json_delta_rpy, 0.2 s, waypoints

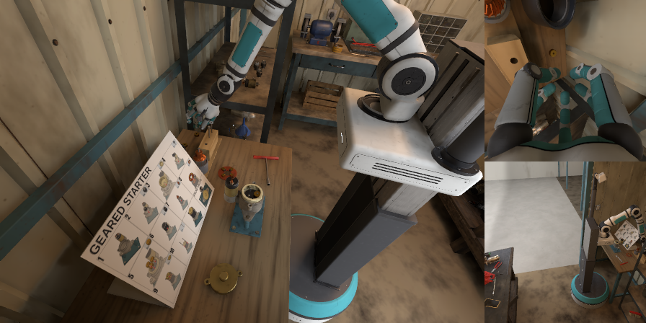R 688 -56 953, 59 -6 -81, 48 -78 40, 36, tips 0 -26 147, 25 -8 147, 15 21 147, -16 21 147, -24 -8 147. Camera 325 665 1498, 14 -70 -70, -96 -27 8

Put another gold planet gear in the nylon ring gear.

{"arm": {"position": {"x": 13.4, "y": -2.7, "z": -11.8}, "rotation": {"roll": 0.4, "pitch": 4.6, "yaw": 0.0}, "thumb": {"thumb_x": 0.0, "thumb_y": -0.1, "thumb_z": 0.0}, "index": {"index_x": 0.6, "index_y": -0.8, "index_z": -0.1}, "middle": {"middle_x": 0.1, "middle_y": 0.0, "middle_z": 0.0}, "ring": {"ring_x": -0.1, "ring_y": 0.1, "ring_z": 0.0}, "little": {"little_x": 0.0, "little_y": -0.5, "little_z": 0.0}}}
